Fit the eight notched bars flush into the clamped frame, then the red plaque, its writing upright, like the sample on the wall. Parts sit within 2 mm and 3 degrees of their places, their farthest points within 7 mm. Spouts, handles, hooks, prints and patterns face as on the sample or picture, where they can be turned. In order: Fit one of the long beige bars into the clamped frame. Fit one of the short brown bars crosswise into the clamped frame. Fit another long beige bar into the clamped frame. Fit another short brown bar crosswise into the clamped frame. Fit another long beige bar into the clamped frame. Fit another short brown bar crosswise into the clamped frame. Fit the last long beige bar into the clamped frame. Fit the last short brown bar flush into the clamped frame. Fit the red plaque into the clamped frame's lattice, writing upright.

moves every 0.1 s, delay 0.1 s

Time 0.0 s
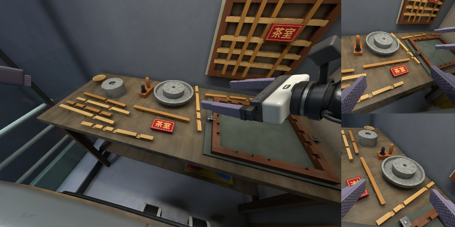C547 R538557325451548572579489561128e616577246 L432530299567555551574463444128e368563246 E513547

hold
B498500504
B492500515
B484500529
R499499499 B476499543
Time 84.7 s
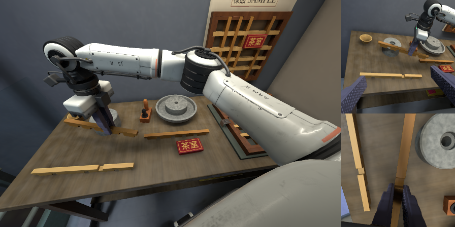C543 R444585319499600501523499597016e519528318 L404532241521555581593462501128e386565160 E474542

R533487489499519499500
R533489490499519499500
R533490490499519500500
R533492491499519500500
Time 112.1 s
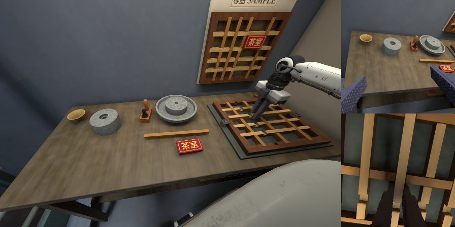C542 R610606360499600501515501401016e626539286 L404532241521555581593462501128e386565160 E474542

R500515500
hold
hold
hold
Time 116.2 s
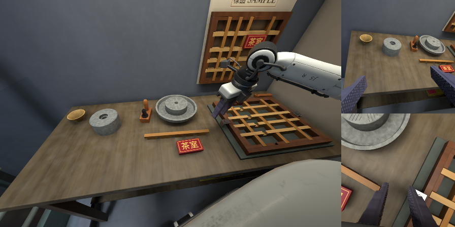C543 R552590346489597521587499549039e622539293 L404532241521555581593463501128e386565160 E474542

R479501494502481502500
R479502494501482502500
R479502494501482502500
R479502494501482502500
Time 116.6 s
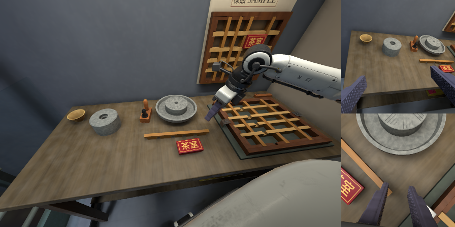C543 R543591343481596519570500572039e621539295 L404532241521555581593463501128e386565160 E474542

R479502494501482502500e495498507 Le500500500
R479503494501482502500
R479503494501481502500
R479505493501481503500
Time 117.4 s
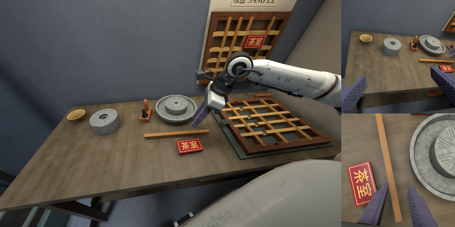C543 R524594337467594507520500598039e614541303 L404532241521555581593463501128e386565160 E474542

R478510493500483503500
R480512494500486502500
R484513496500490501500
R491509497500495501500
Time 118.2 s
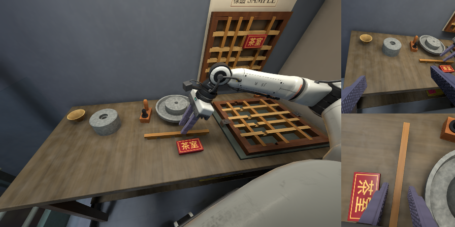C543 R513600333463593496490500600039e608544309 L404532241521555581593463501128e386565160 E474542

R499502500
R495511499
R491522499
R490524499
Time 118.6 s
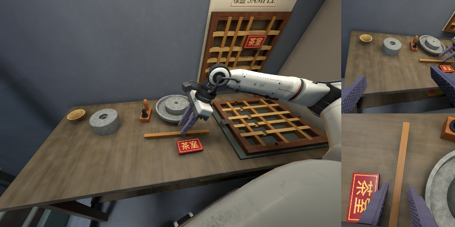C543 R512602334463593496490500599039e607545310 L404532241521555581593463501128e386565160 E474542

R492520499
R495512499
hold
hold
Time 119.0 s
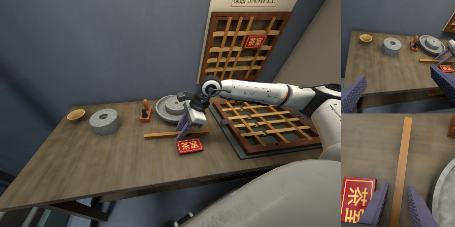C543 R508611333463593496490500599039e604548312 L404532241521555581593463501128e386565160 E474542

R501499500500500500461
hold
R500500501
hold
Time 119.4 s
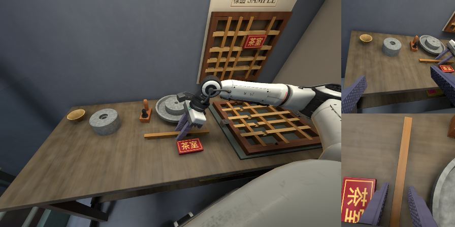C543 R508611333463593496490500599039e604548312 L404532241521555581593463501128e386565160 E474542

hold
hold
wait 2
R500487500
R502474499500501500500
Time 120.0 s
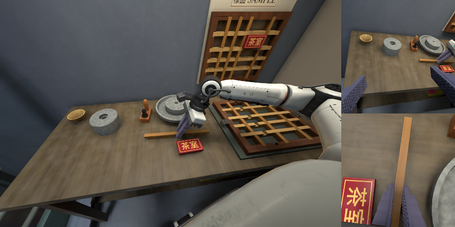C543 R508611333463593496490500599016e604548312 L404532241521555581593463501128e386565160 E474542

R513466499500506500500
R525464499500511500500
R534470499500515500500
R538479498500517500500
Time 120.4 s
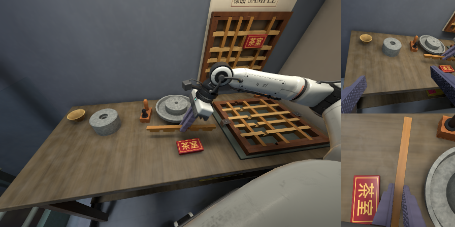C543 R514597333463593500499500600016e609543308 L404532241521555581593463501128e386565160 E474542

R539485500500518500500
R540488501499518500500
R540491502499518500500
R540493503500518499500
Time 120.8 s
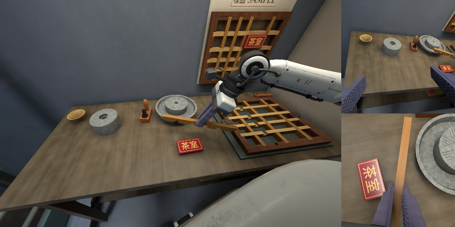C543 R531590333464593510526500597016e622539293 L404532241521555581593463501128e386565160 E474542

R540495505500518499500
R540497506500518499500e515498467
R540498507500518500500
R540498508500518500500
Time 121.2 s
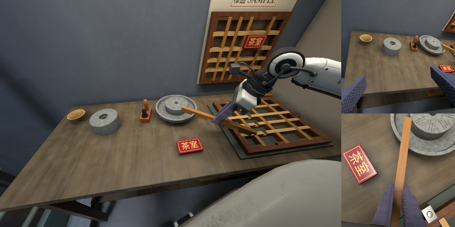C543 R549587335468593519552500586016e630536277 L404532241521555581593463501128e386565160 E474542

R540500508500518499500
R539501509500518499500
R540502511500518500500
R540503512500518500500e503499481
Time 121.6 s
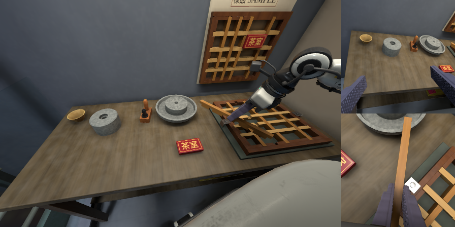C543 R567587339475593527573500568016e633535265 L404532241521555581593463501128e386565160 E474542

R540504513500518499500e502502487
R539505514500518499500
R539508515500518500500
R539510515500518499500
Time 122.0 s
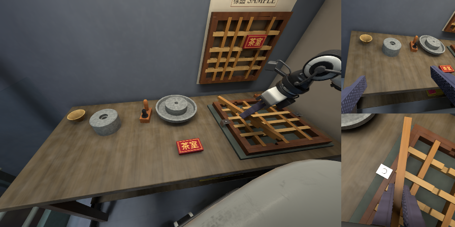C543 R584589344483593533589500545016e634535258 L404532241521555581593463501128e386566160 E474542

R538514515500517499500
R534517515501515500500
R524519511501511500500
R513517506500507499500
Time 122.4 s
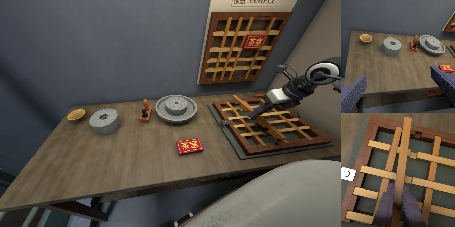C543 R601595351492593536598500521016e634533257 L404532241521555581593463501128e386566160 E474542

R506510503500503499500
R502503501
R500500500
hold
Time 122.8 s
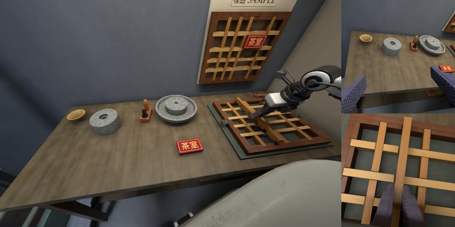C543 R604600353495593536599500515016e634533258 L404532241521555581593463501128e386565160 E474542

hold
hold
R499504500
R499508500500500501500e500504501
R499508500
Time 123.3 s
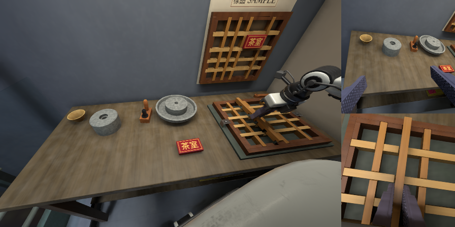C543 R604601353495593537599500515016e634533258 L404532241521555581593463501128e386566160 E474542

R500507499
R500509499
R500510499
R500511499
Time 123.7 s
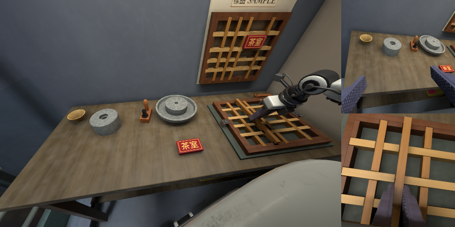C543 R604603353494592538599500515016e634534258 L404532241521555581593463501128e386565160 E474542

R500513499
R500514499
R500515498
R500517498
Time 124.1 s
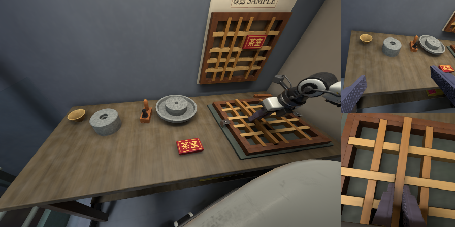C542 R604604354494592539599500515016e634534258 L404532241521555581593462501128e386566160 E474542

R500520498
R500520498
hold
R500519498
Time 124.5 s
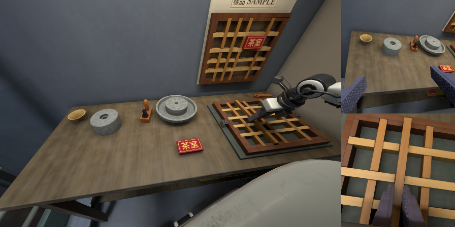C542 R604605354494592539599500515016e634533259 L404532241521555581593462501128e387566161 E474542

hold
R500518498
R500510499
R500503499
R501501498
R501501497
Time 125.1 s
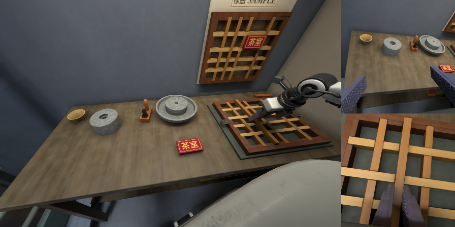C543 R604605353494592539599500515016e634533257 L404532241521555581593463501128e386565160 E474542

R501502495
R501502494
R501504495
R501506496
R500509497
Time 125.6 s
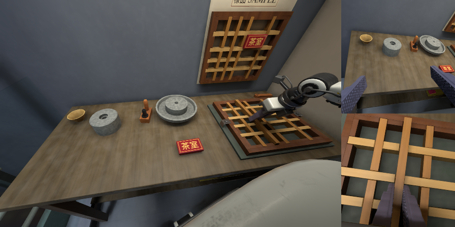C543 R604605353494592538599500515016e634533257 L404532241521555581593463501128e386565160 E474542

R501512498
R501515497
R501518497
R501519497
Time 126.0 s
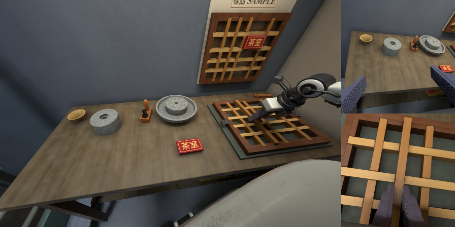C542 R604605354494592539599500515016e634533259 L404532241521555581593462501128e386566161 E474542

hold
hold
R501510498
R501503499e500505504
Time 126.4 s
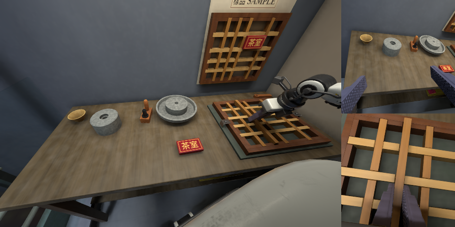C542 R605605354494592539599500515016e634533258 L404532241521555581593462501128e387566161 E474542

R501501497e500503502
R501501496
R501501494
R501502493
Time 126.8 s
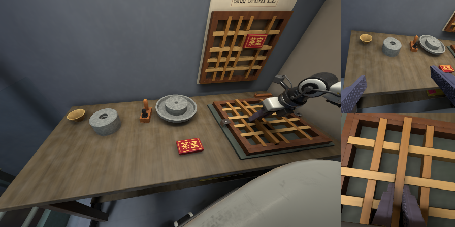C543 R604605353494592538599501515016e634533257 L404532241521555581593463501128e386565160 E474542

R501504494
R501506495
R501509497
R501512498
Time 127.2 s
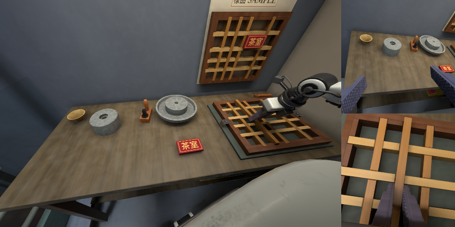C543 R604605353494592538599500515016e634533257 L404532241521555581593462501128e386565160 E474542

R501515498
R501518498
hold
R501518498
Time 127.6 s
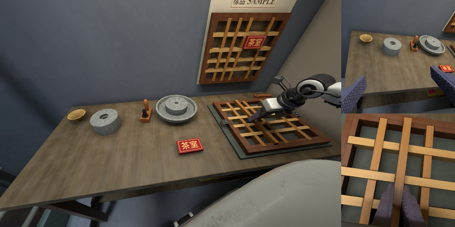C542 R604605354494592539599500515016e634533259 L404532241521555581593462501128e386565161 E474542

hold
hold
R501509498
R501502498497500500517
R501500498
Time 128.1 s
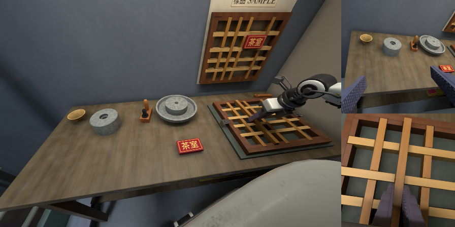C543 R604605353494592539599500515016e634533257 L404532241521555581593462501128e386565160 E474542

hold
hold
R499498500
R499489500
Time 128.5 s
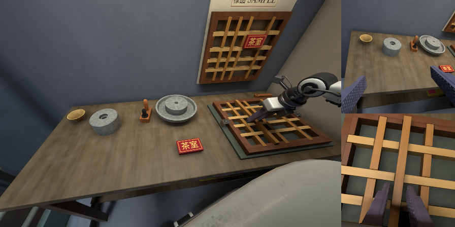C543 R604605353494593537599500515033e634533258 L404532241521555581593463501128e386565160 E474542

R500481501499500500500
R500481504495500499500
R499486508492500498467
R498496509491500498500
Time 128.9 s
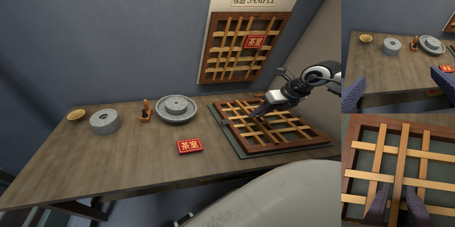C543 R604598354495594532599500515033e634533260 L404532241521555581593463501128e386565160 E474542

R499503507492500498500
hold
R500501501499500500500
hold
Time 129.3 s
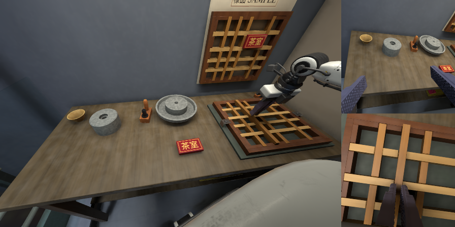C543 R604598356497597524599499515000e632534270 L404532241521555581593463501128e386565160 E474542

hold
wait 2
R500503500
R500506500
R500508500
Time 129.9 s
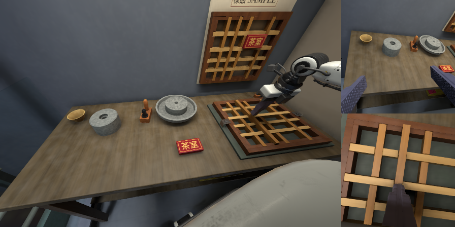C543 R604598357497597524599500515000e632534270 L404532241521555581593463501128e386565160 E474542

R500508500
R500507500
R500508500
R500510500
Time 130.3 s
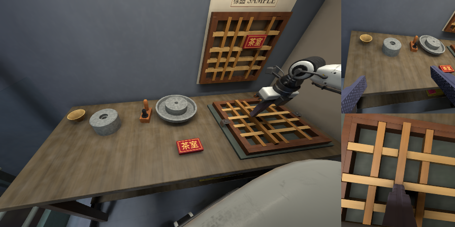C543 R604600357497597524599500515000e632534270 L404532241521555581593462501128e386565160 E474542

R500512500
R500513500
R500514500
R500515500
R500517500
R500518500
R500519500
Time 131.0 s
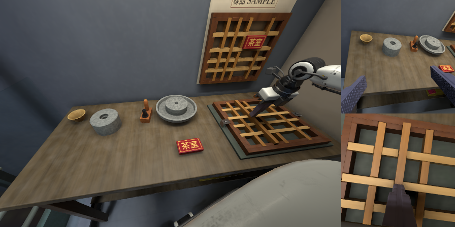C542 R604600357497597525599500515000e632534271 L404532241521555581593462501128e386566161 E474542

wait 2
R500510500
R500501501e500504502
R499495507
R497490516
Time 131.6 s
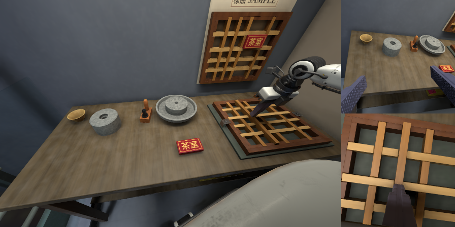C543 R604600356497597523599500515000e632535270 L404532241521555581593463501128e386565160 E474542

R496490524
R496494530
R496498532
R496500531
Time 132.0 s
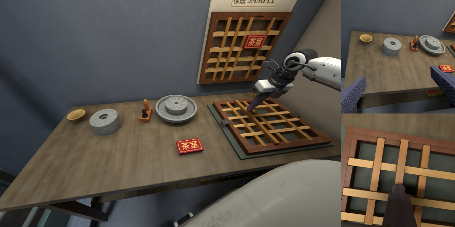C543 R602597366496597523599500515000e629537280 L404532241521555581593463501128e386565160 E474542

R496503527
R497505521
R499503512
R499501504
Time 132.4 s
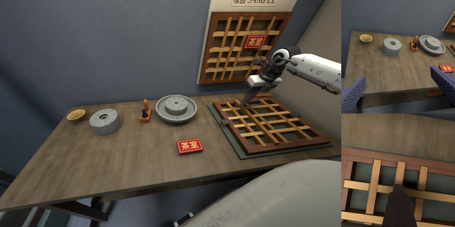C543 R601598378496597523599500515000e624539290 L404532241521555581593463501128e386565160 E474542

hold
hold
R501504500
R501507500
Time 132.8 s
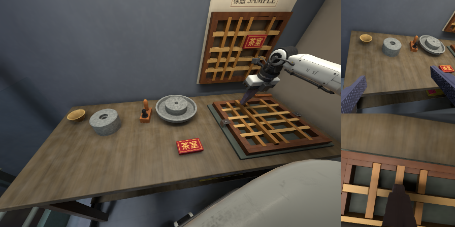C543 R600598379497597524599500515000e623539291 L404532241521555581593463501128e386565160 E474542

R500508499
R500508499
R500508500
R500510500
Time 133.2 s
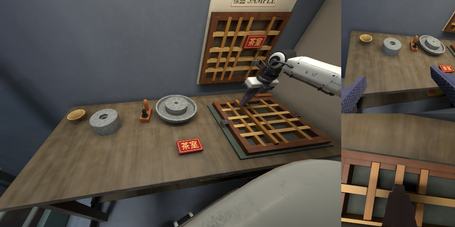C543 R601600379497597524599500515000e623539291 L404532241521555581593463501128e386565160 E474542

R500512500
R500513500
R500515500
R500516500
R500518500
R500519500
